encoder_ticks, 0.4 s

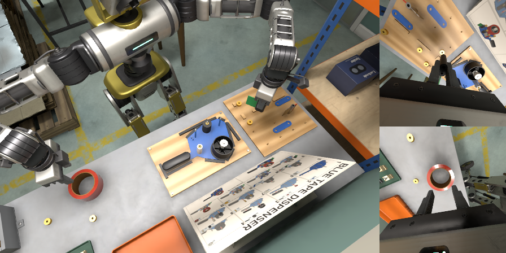R joints 113 103 -97 129 -84 105 -46, 264 -406 1004, 0 0 -100, -96 29 0, 44. L joints 93 49 -83 99 93 -99 -106, 457 225 1010, 1 0 -100, 39 -92 0, 15. Torso joints 403. Base. Camera 653 -209 1659, -38 26 -89, 61 79 -3
3329,3215,947,3519,1092,3241,1530,44,3109,2605,1107,3178,3110,924,838,15,403,0,0,2048

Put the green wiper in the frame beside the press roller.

3329,3216,948,3519,1092,3242,1530,44,3098,2567,1127,3288,3131,925,514,10,403,0,0,2048
